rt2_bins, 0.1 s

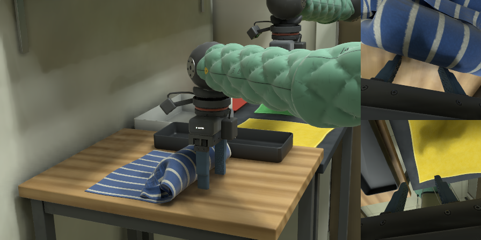R 486 147 974, 0 0 -100, 23 -97 0, 55. L 453 494 881, 0 4 -100, 23 -97 -4, 75. Camera -97 1258 1260, 61 -74 -28, -78 -62 -4

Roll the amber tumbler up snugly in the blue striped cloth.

0 128 128 128 128 128 128 128 130 129 132 128 128 125 82
